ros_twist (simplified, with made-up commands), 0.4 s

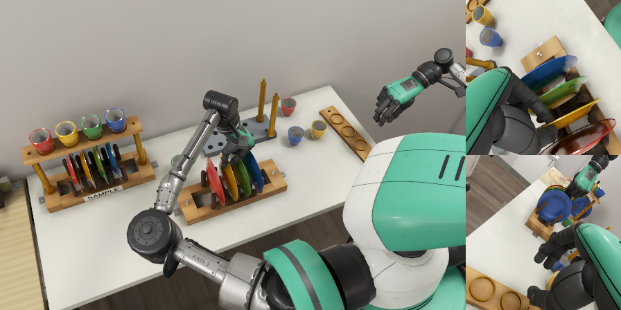R 460 -326 985, -2 34 -94, -9 93 34, 30, tips 15 24 124, 23 69 126, 6 69 125, -10 40 66, -21 39 59. L 481 156 993, -3 39 -92, -6 92 39, 0, tips 16 -32 124, 18 -47 124, 6 -44 65, -10 -42 58, -22 -41 53. Base. Camera -158 435 1946, 55 -25 -80, -39 -92 2

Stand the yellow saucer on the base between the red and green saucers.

right_twist: {linear: {x: 0.000, y: 0.000, z: 0.000}, angular: {x: 0.00, y: 0.00, z: 0.00}}
right_gripper: {position: 0.029}
right_thumb: {thumb_x: 0.000, thumb_y: 0.000, thumb_z: 0.000}
right_index: {index_x: 0.000, index_y: 0.000, index_z: 0.000}
right_middle: {middle_x: 0.000, middle_y: 0.000, middle_z: 0.000}
right_ring: {ring_x: 0.000, ring_y: 0.000, ring_z: 0.000}
right_little: {little_x: 0.000, little_y: 0.000, little_z: 0.000}
left_twist: {linear: {x: 0.001, y: 0.001, z: 0.016}, angular: {x: 0.07, y: -0.01, z: 0.07}}
left_gripper: {position: 0.000}
left_thumb: {thumb_x: 0.000, thumb_y: 0.000, thumb_z: 0.000}
left_index: {index_x: 0.000, index_y: 0.000, index_z: 0.000}
left_middle: {middle_x: 0.000, middle_y: 0.000, middle_z: 0.000}
left_ring: {ring_x: 0.000, ring_y: 0.000, ring_z: 0.000}
left_little: {little_x: 0.000, little_y: 0.000, little_z: 0.000}
cmd_vel: {linear: {x: 0.000, y: 0.000}, angular: {z: 0.000}}
